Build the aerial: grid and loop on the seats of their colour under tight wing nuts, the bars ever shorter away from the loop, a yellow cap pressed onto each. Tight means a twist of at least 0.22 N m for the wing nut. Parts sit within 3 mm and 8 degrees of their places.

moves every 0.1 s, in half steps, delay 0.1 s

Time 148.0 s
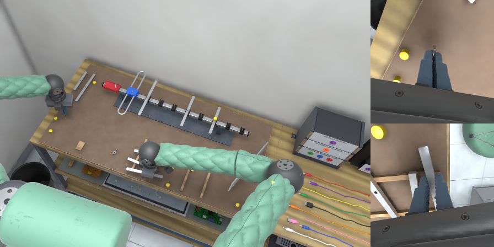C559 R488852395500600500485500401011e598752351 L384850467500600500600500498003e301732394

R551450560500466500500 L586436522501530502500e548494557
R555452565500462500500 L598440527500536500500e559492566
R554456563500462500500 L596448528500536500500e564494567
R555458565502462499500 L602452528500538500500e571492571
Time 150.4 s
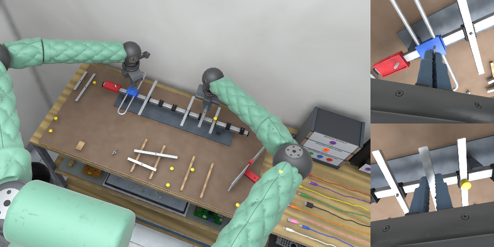C559 R545830466500600500595500468011e596736355 L461825490500600500553500415003e353727434

hold
hold
hold
R496500499 L498500494500502500500
R490502501 L494504493
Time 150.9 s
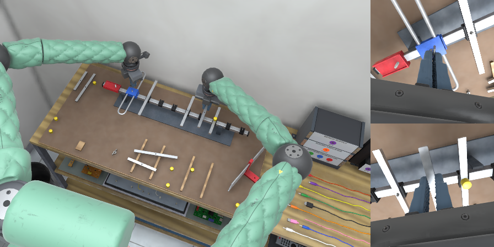C559 R544830466500600500595500467011e596736355 L460825490500600500553500415003e353727434

R488504501 L491510492
R490504501 L491512492
R495506497 L494510493
R499508496 L498510494
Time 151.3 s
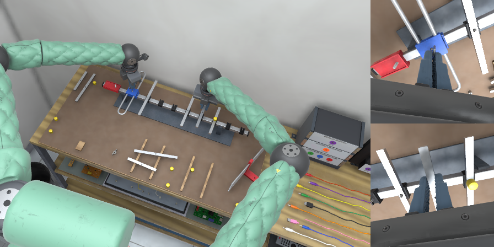C559 R542832467500600500595500468011e594737356 L459828489500600500552500415003e352728433

R501512498 L501510496
R501514498 L501508496
R501518498 L499508496
R499520498500500500500 L499508498500502500500
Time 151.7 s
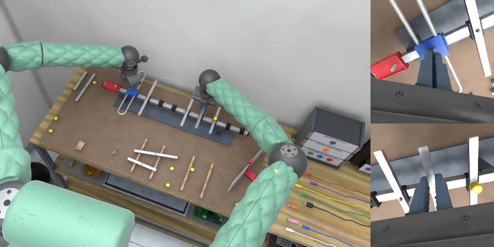C559 R542835467500600500595500467011e593739357 L459830489500600500552500415003e352729433

R501512498 L501508498500506500500
R505498494 L501506498500510500500
R505492494 L499502498500514500500e524504510
R503494497 L499500498500514500500
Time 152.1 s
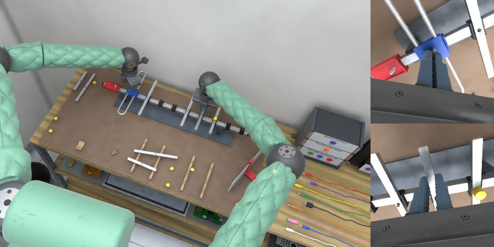C559 R542837467500600500594500467011e593740357 L459832489500600500548500412003e353730434

R501500498
R499504498
L499500498500502500500
hold
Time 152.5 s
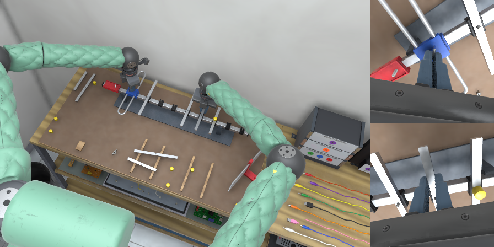C559 R542838467500600500595500467011e592740357 L459832489500600500544500410003e353729434

hold
R501498498500500500513 L501500498502500499535
hold
hold
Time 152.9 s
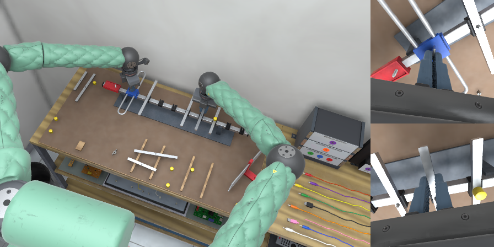C559 R542838467500600500595500467014e592740357 L458832489500600500543500410014e353729434

hold
hold
hold
L499494496
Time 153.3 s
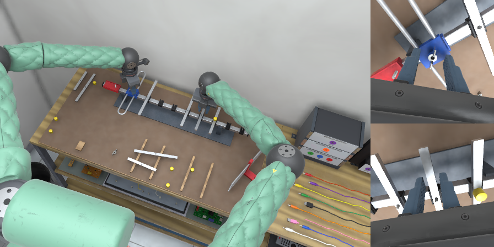C559 R542838467500600500595500467024e592740357 L459832489500600500543500410038e353729434

R499496496
R499494498 L501496498
R499486498 L513496496
R499474496 L527494492501500502500
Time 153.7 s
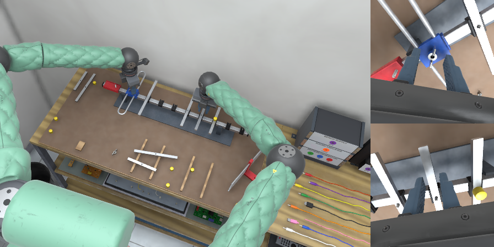C559 R542838467500600500595500467024e593740357 L459832489500600500543500410038e353729434

R492460486500506500500 L536494487
R482452476500514500508 L536494481
R470456463500526500500 L524496470
R459468452500534500500e502488499 L508496462
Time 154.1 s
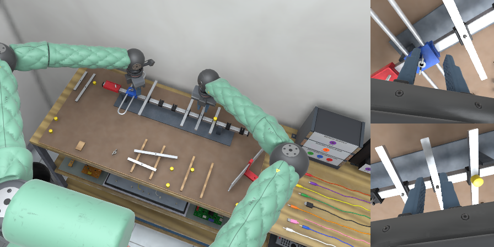C559 R539830464500600500592500461027e596734355 L466832486499600500543501410038e357730436

R453482445500536500500e502492499 L488496460e497504497
R450488444500538500500e499498502 L473498464e488500493
R450494444500538500500e495504504 L462496478e479502492
R451500446500538500500e495508504 L457498490e481506491
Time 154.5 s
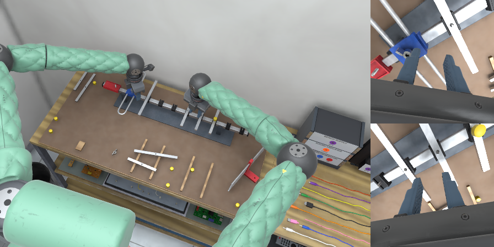C559 R529827453500600500578500437032e598731353 L463832479500600501543501410038e352729433

R450502444501540502500e493510504 L461498509e489504497
R449508442499540502500e492512507 L476498524
R450510444498540501500e490516507 L496498535
R451510446500540500500e486518510 L513498536
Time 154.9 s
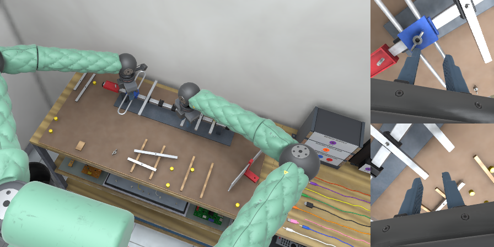C559 R518828442500600500556500417032e599730353 L456832482500600500543500410037e350728432

R450512444500540500500e486518510 L529498529
R450514444500538500500e486520510 L541496517
R449516442501538502500e486522510 L544496500
R449518442501540502500 L539494484
